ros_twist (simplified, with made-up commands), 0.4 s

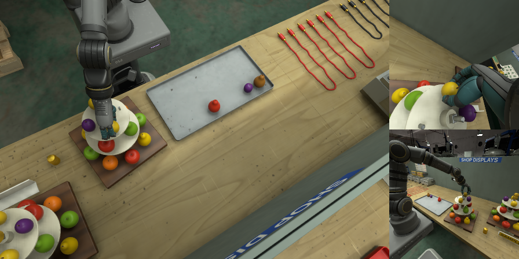R 490 -171 225, -4 0 -100, 85 -52 -4, 29, tips 13 18 104, 18 59 105, 3 59 105. Base. Camera 833 -153 909, -30 24 -92, 51 86 6

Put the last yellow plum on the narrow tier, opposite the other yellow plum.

twist: {linear: {x: -0.001, y: 0.001, z: -0.008}, angular: {x: 0.00, y: 0.00, z: 0.00}}
gripper: {position: 0.014}
thumb: {thumb_x: 0.000, thumb_y: 0.000, thumb_z: 0.000}
index: {index_x: 0.000, index_y: 0.000, index_z: 0.000}
middle: {middle_x: 0.000, middle_y: 0.000, middle_z: 0.000}
cmd_vel: {linear: {x: 0.000, y: 0.000}, angular: {z: 0.000}}
